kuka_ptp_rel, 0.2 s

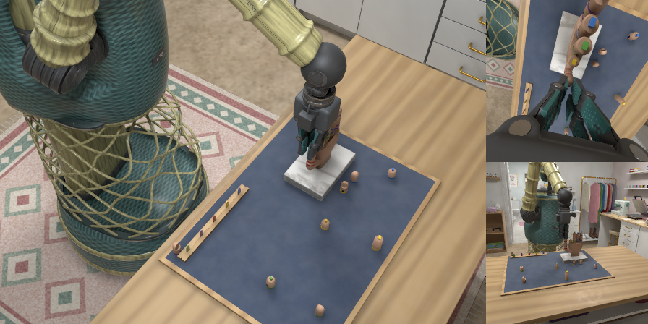R joints 158 -3 4 107 -1 -50 105, 695 -171 173, 0 -2 -100, 98 -18 1, 10. Torso joints 467. Camera 912 -982 1168, -26 56 -79, 90 43 1

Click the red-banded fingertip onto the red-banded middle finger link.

PTP_REL {A1 -0.52, A2 -0.08, A3 -0.07, A4 0.36, A5 0.07, A6 0.89, A7 -0.06}
GRIP(0.0)
